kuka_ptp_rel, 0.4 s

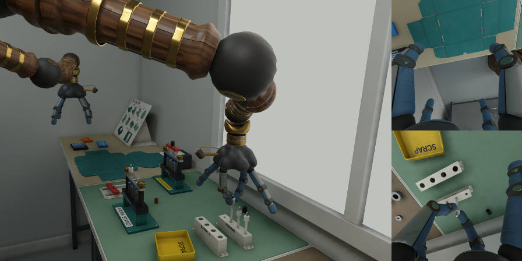R joints 73 75 -107 94 73 -74 40, 626 -504 117, 0 0 -100, 97 -24 0, 9, tips 0 -14 178, 140 0 162, 0 15 178, -140 0 162. L joints -12 65 63 63 -55 -100 47, 824 446 240, 0 0 -100, 0 -100 0, 195, tips 0 110 179, 110 0 179, 0 -110 179, -110 0 179. Torso joints 535. Camera -233 -817 520, 87 46 -20, 47 -88 4

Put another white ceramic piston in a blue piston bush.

R: PTP_REL {A1 0.07, A2 4.03, A3 3.85, A4 9.51, A5 2.82, A6 -5.36, A7 7.42}
R: GRIP(0.0)
R: SET_index({index_x -9.6, index_y 0.0, index_z 6.4})
R: SET_middle({middle_x 0.1, middle_y 1.2, middle_z 0.3})
R: SET_ring({ring_x 9.5, ring_y 0.0, ring_z 6.4})
L: PTP_REL {A1 0.08, A2 0.03, A3 -0.01, A4 -0.19, A5 -0.01, A6 0.06, A7 0.08}
